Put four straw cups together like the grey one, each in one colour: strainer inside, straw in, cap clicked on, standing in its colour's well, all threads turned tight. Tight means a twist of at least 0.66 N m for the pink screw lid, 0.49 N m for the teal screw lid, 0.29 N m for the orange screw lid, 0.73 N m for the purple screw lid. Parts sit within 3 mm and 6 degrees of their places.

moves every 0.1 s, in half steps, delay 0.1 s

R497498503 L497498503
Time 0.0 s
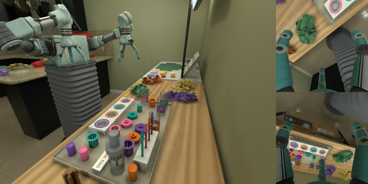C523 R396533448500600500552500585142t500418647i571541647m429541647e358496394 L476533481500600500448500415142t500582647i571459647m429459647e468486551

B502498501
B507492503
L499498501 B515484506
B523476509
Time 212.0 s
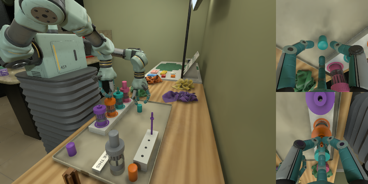C523 R457569405500600500439500579002t500490646i507504646m492504646e437476347 L498588423500600500437500422045t500531646i527485647m474485647e492531493

hold
R499498499
hold
Rm515491490
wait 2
Rt500506497i492495496m508496496
R497496500t500501500i499500500m501500500
Rt500498500i501501500m499501500
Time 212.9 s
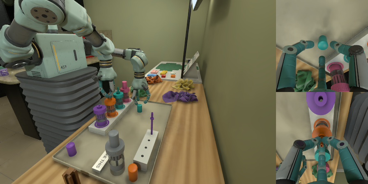C523 R458569405500600500439500579003t500490647i508504647m492505646e437476347 L498588423500600500437500422045t500531646i527485647m474485647e492531493

R499494499t500497500i502501500m498501500
R499478499t500496499i503501499m497501499
R500458497t500493499i508504499m493504499
R512440489t500494500i508505500m493504500
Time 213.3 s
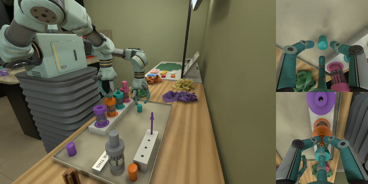C523 R458568405500600500439500579008t500487647i510505647m490506646e437476347 L498588423500600500437500422045t500531646i527485647m474485647e492531493

R525436477i506504500
R551442455
R572454437t500499500
R591470422
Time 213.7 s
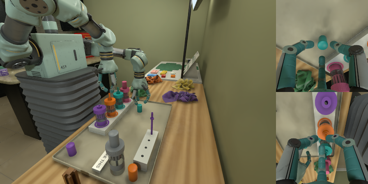C523 R461559402500600500439500579023t500481646i517510646m483509646e433471344 L498588423500600500437500422045t500531646i527485647m474485647e492531493

R598482415
R600494414
R600500414
R600504414
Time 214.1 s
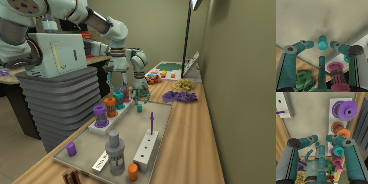C523 R479555386499600500439500579024t500480646i517510646m483509646e431474340 L498588423500600500437500422045t500531646i527485647m474485647e492531493

R601504415500498497500
R600506414
R597510416
R591518422
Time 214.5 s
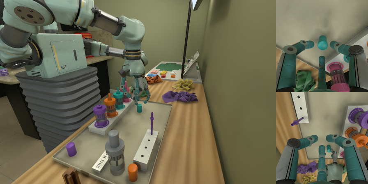C523 R494556374500600500439500579024t500480646i517510646m483509646e434478341 L498588423500600500437500422045t500531646i527485647m474485647e492531493

R580526433
R556532452
R535532470
R513522485
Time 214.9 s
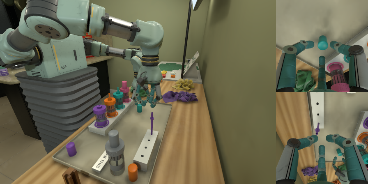C523 R509561361500600500438499579024t500480646i517510646m483509646e441488346 L498589423500600500437500422045t500531646i527485647m474485647e492531493

R503510494
hold
hold
hold
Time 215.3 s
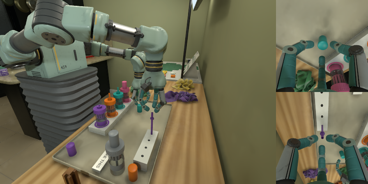C523 R511563360500600500438500579024t500480646i517510646m483509646e442490346 L498588423500600500437500422045t500531646i527485647m474485647e493531493

hold
R496498501
hold
hold
R496496501
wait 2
R496508501
R496518501
